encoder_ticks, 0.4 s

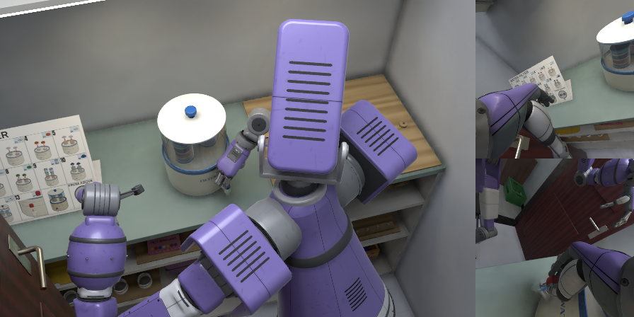R joints 35 36 -27 108 73 -75 -72, 405 -105 91, 25 10 -96, -18 98 6, 13, tips 15 33 123, 23 59 125, 6 62 125, -10 43 55. L joints 42 55 -8 131 52 -96 33, 427 266 280, 0 1 -100, -100 10 0, 96, tips 15 13 123, 21 -106 124, 4 -106 125, -13 -107 122. Torso joints 496. Base. Camera -299 445 1307, 48 -40 -78, -67 -74 -3
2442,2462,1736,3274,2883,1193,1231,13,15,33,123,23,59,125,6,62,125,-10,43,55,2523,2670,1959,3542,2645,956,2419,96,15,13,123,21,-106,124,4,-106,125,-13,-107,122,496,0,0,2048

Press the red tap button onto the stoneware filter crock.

2452,2467,1740,3290,2890,1180,1250,0,17,56,114,22,49,121,5,46,117,-10,43,55,2522,2670,1959,3542,2645,957,2419,96,15,13,123,21,-106,124,4,-106,125,-13,-107,122,496,0,0,2048
